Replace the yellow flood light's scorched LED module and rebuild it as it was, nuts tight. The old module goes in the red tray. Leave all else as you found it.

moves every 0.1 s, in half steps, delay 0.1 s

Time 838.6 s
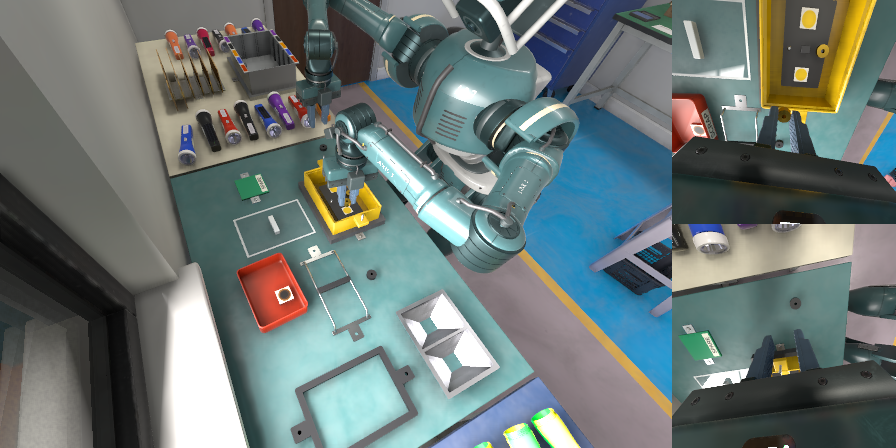C553 R495645449500600500588500547029e497584521 L513648379501600500596499528017e563603319

R477496549500506500500 L462532588499504502500
R489498523 L475542557
L491544524502502501500
R499498497502500501500 L498528504
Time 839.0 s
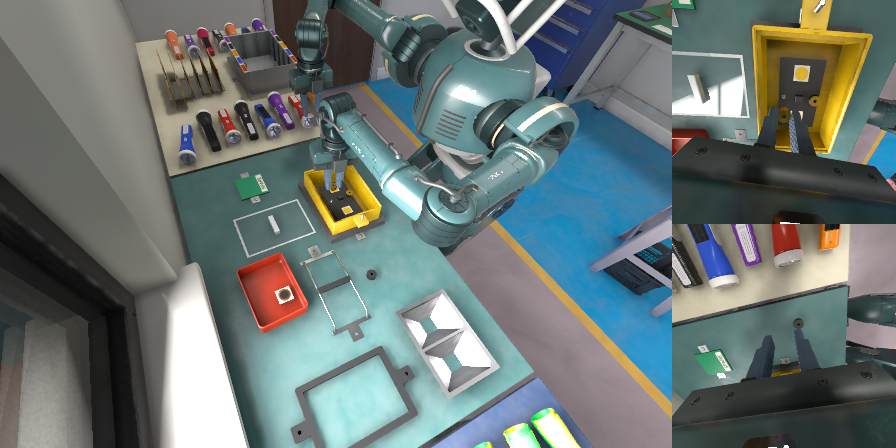C553 R491645458500600499590500544029e502589532 L507655394500600499596500527017e550605332

L500510500
R500500500
hold
hold
hold
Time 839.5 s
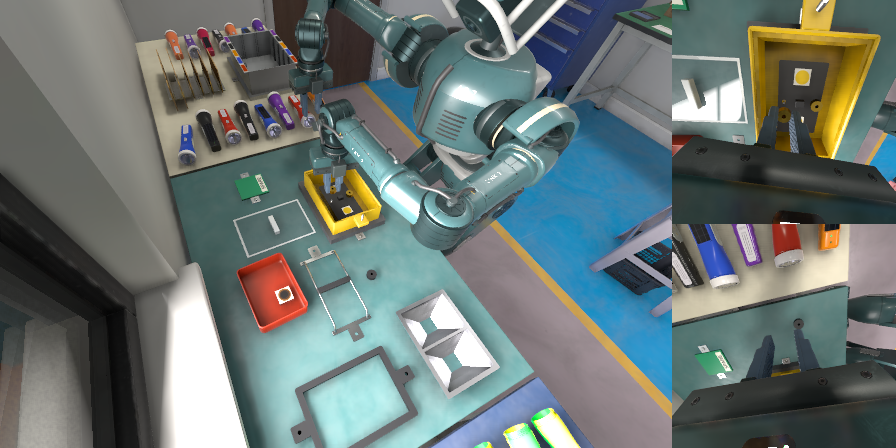C553 R491644457500600500590500544029e502588531 L507657394500600500596500526017e550607333

hold
hold
R498502499
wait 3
L500518500
L500536500
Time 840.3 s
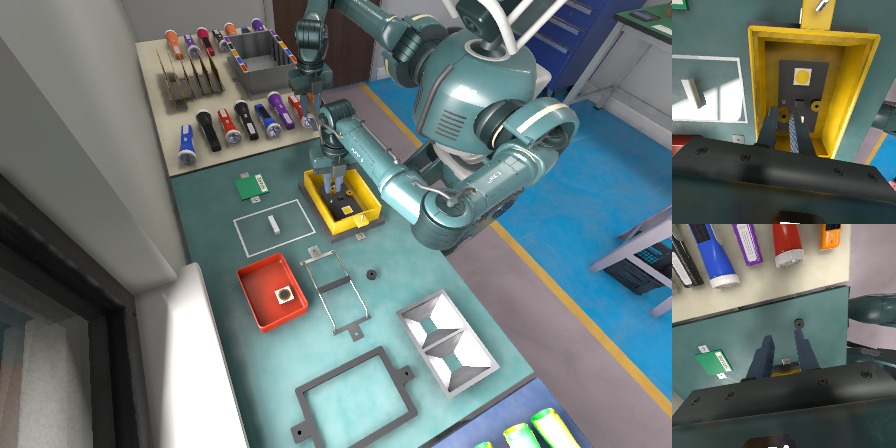C553 R491645457500600500590500544029e502588531 L507657394500600500596500526017e550607333

L500536500
L500526500e499506502
L500522500
L500518500
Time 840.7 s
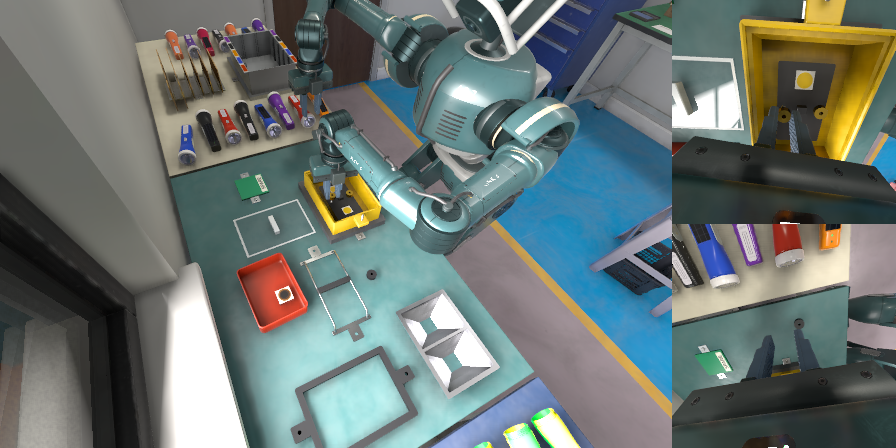C553 R491645457500600500590500544029e502588531 L507664395500600500596500526017e550610333

L500510500
hold
hold
L500502500500544500500
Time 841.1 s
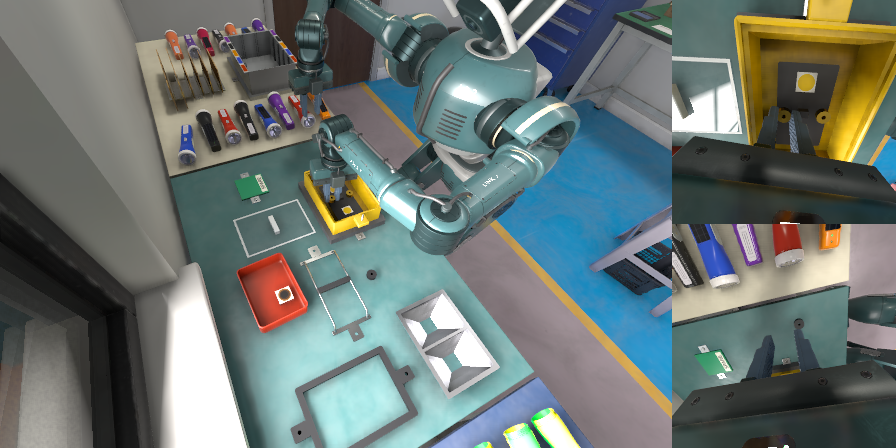C553 R491645457500600500590500544029e502588531 L507666395500600500596500526017e550611332

L500502500498586499500
L500502500498604499500
L500502500500606500500e501494498
L500502500500606500500
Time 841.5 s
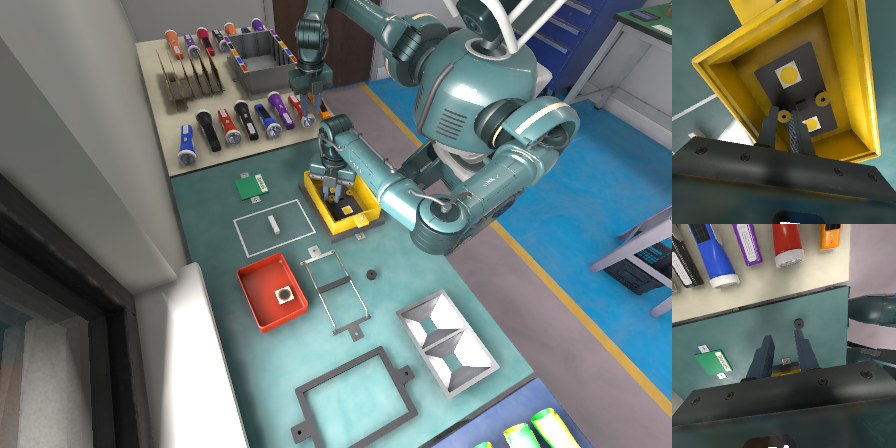C553 R491645457500600500590500544029e502588531 L507666395500600500594500467017e550611333

L500502500498604499500
L500502500498604499500
L500502500498604499500
L500502500499604497500e500494500
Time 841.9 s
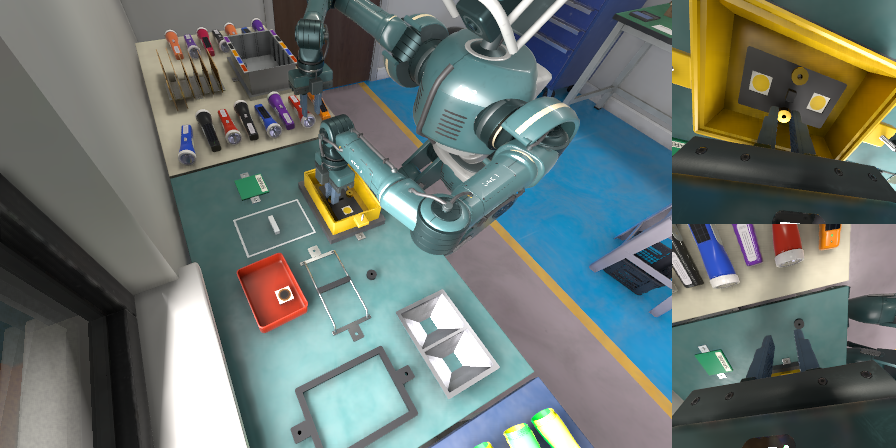C553 R491645457500600500590500544029e502588531 L507666394500600500544500410017e550611332

L499502502499606497500
L499502502498606499500
L499502502498604499500
L499500502498604499500
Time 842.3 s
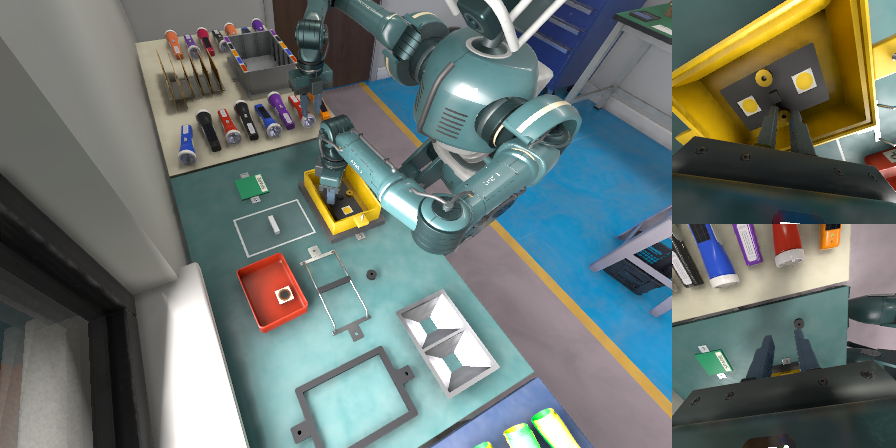C553 R491645457500600500590500544029e502587531 L507666394500600501468501405017e550610332

L499500502498606499500e496494505
L499500502498606499500
L499500502498604499500
L499500502498604499500e496494505
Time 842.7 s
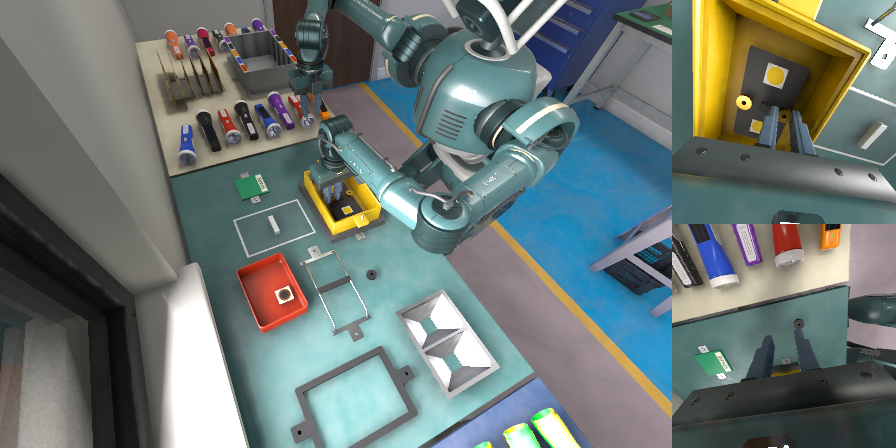C553 R491645457500600500590500544029e502588531 L507666394501600500411501455017e550610332

Re501494498 L499500502500604500500
L499500502500606500500
L499500502500606500500
L499500502500604500500
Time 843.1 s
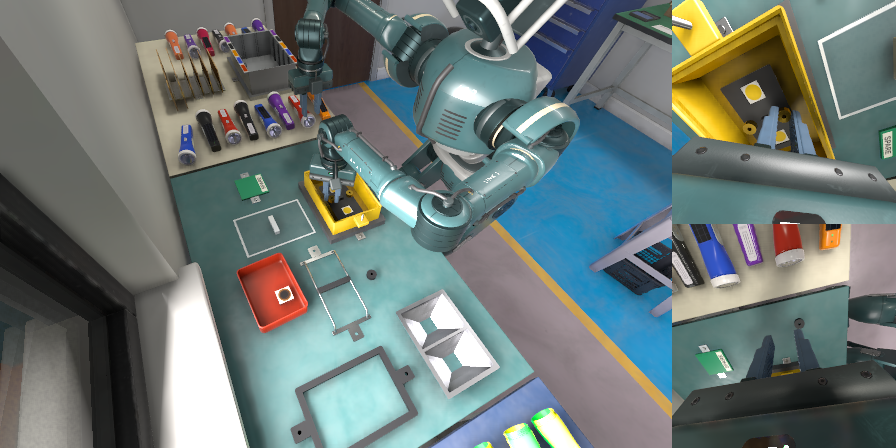C553 R491645457500600500590500544029e502587531 L507666394500600500405500530017e550608333

L499500502500604500500
L501500503500604500500
L501500503500604500500e500496500
L501500503498606499500
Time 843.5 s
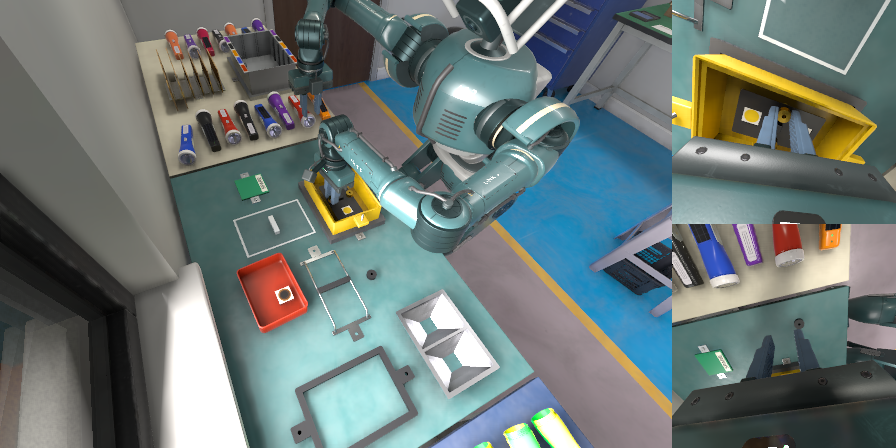C553 R491645457500600500590500544029e502588531 L507666394500600500453500588017e550609332

L502500501498606499500
L502500501499604497500
L502500501499604497500e496492503
L500500500498606499500
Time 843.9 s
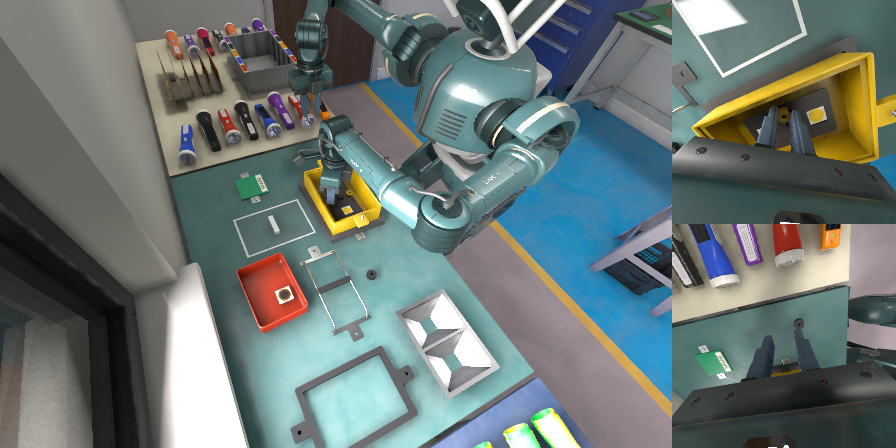C553 R491645457500600500590500544029e502587531 L507666395500600500528500596017e550609332

L500500500498598499500
L500500500498562499500
hold
hold
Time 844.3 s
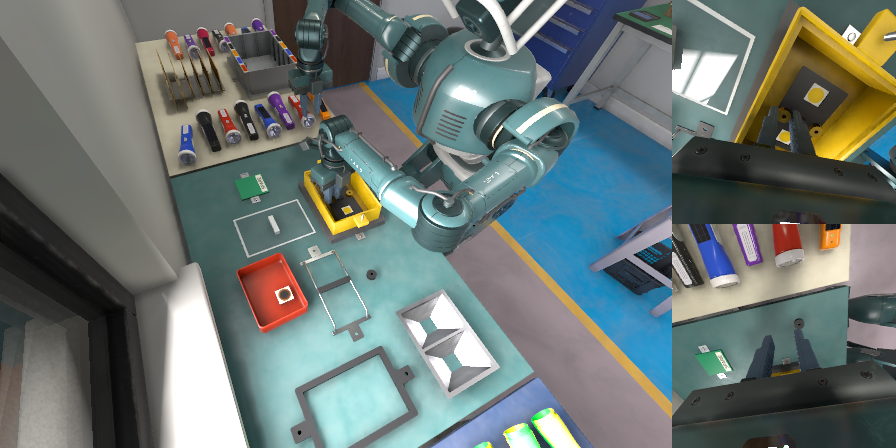C553 R491645457500600500590500544029e502588531 L507667395500600501576500566017e550608332

hold
L500500500498500499510
L500500500498500499509
hold
hold
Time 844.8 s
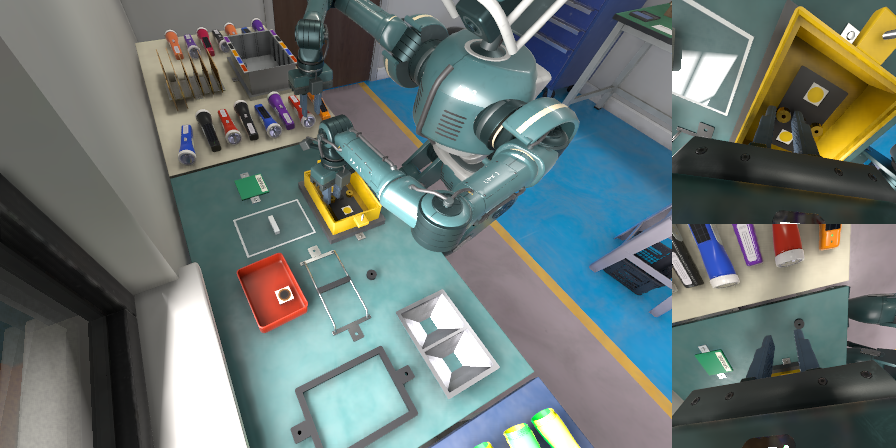C553 R491645457500600500590500544029e502588531 L507667395500600500576499565026e550608333

L500500500499476502500
L500498500499434502500
L500498500500404500500e501494498
L500498500500396500500
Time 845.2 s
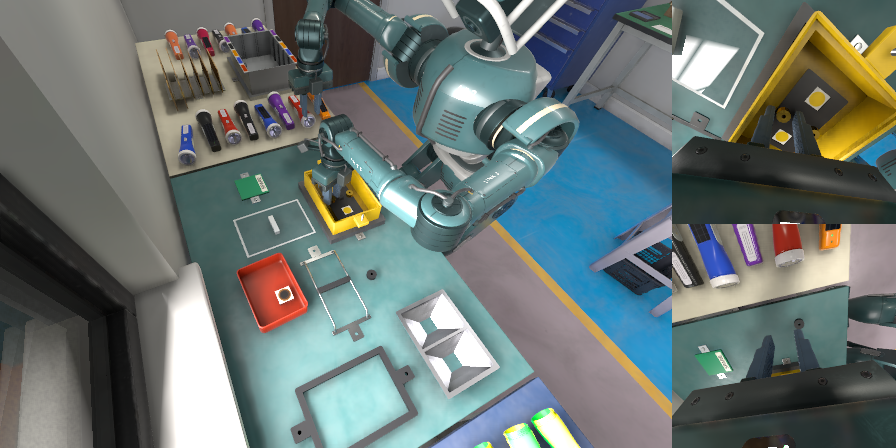C553 R491645457500600500590500544029e502588531 L507666395500600500559500581026e549609333

L500498500500394500500
L500498500500394500500
L500498500499394502500
L500498500499394502500e501496498
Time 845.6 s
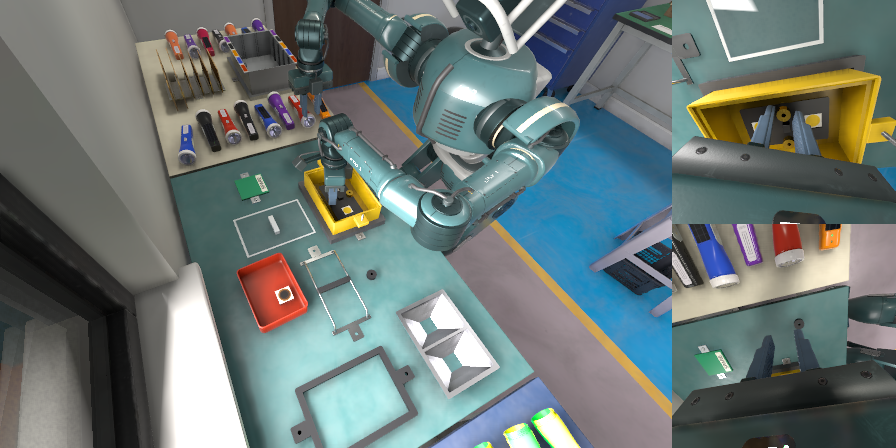C553 R491645457500600500590500544029e502588531 L507666395501600500485500599026e549608333

L500500500502392501500
L500500500502392501500
L500500500500394500500
L500500500500394500500e500498500
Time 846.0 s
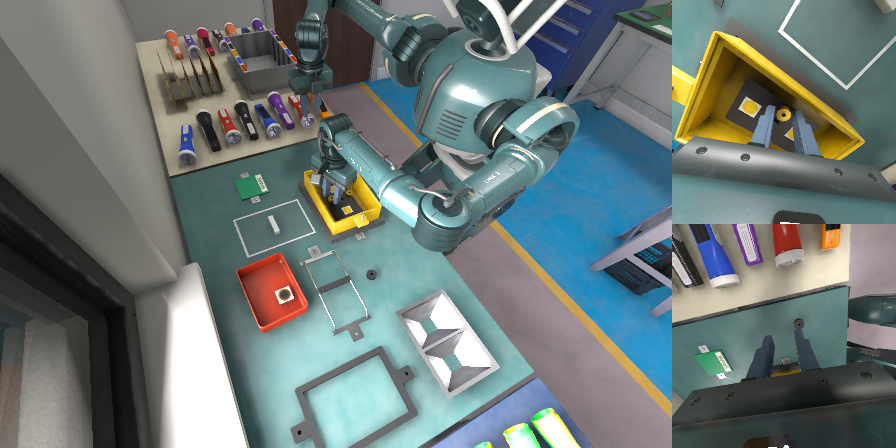C553 R491645457500600500590500544029e502588531 L507666395500600500419500559026e550609332

L500500500500394500500
L500500500499394502500
L500500500500394500500e497496501
L502500501500394500500
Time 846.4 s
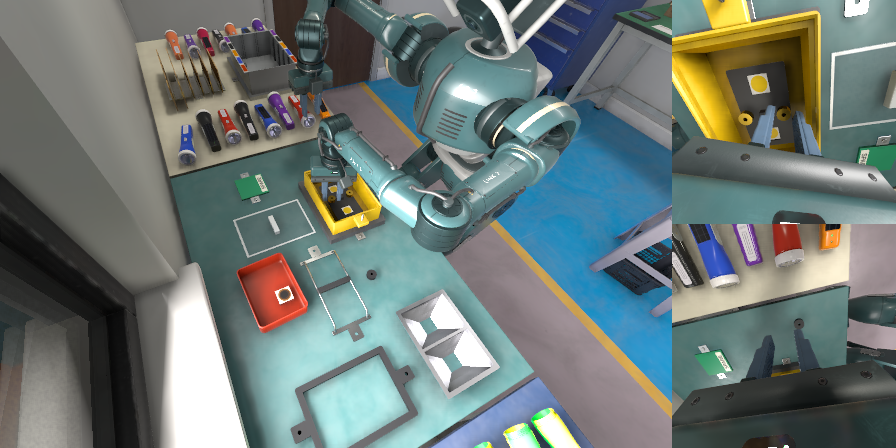C553 R491645457500600500590500544029e502587531 L507666394500600500401500484026e550609333

L500500500500392500500
L500500500499392502500
L500500500499394502500
L500500500502394501500e500496500
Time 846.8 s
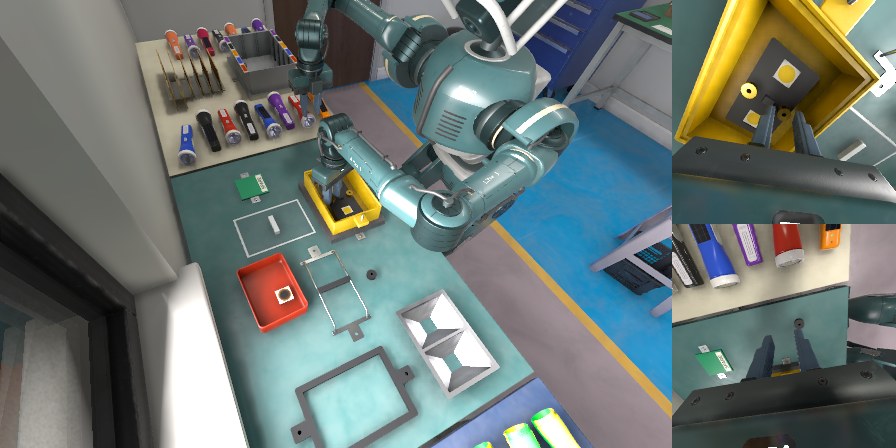C553 R491645457500600500590500544029e502588531 L507666394500600500442500418026e549609333

L500500500502394501500
L500500500500394500500
L500500500500394500500
L500500500499394502500
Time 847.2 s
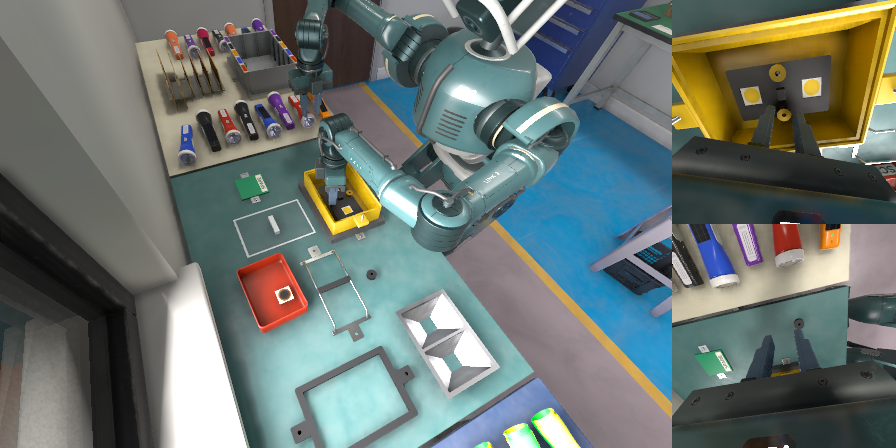C553 R491645457500600500590500544029e502588531 L507666395500600500517500401026e549609333

L500500500499394502500
L500500500502394501500e500498500
L500500500502392501500
L500500500500392500500
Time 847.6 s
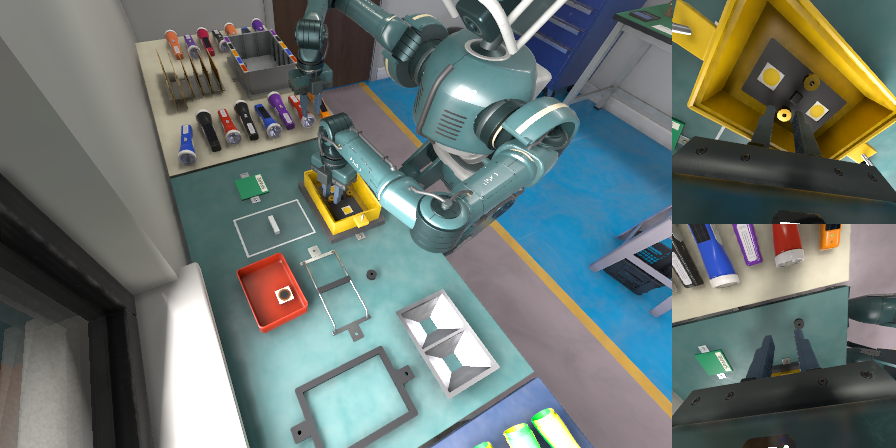C553 R491645457500600500590500544029e502588531 L507666395500600500582500443026e549609333

L500500500500394500500
L500500500499394502500e500500500
L500500500499418502500
L500500500500460500500
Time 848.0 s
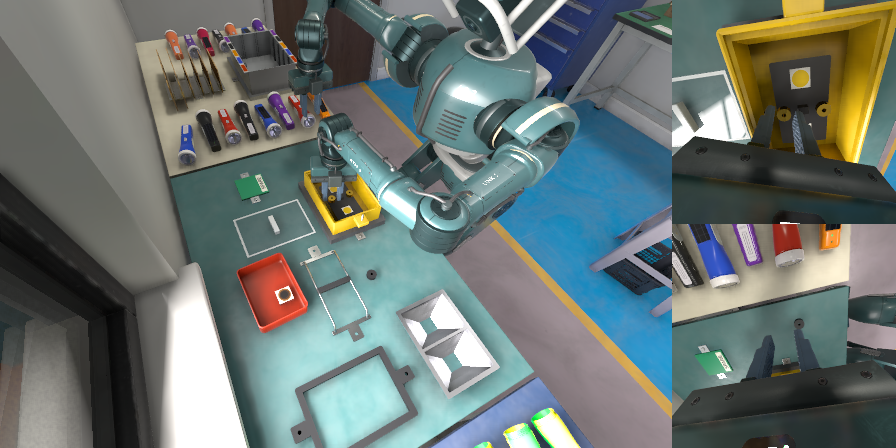C553 R491645457500600500590500544029e502588531 L507666395500600500598500518026e549610333

L500500500500488500500
hold
hold
hold
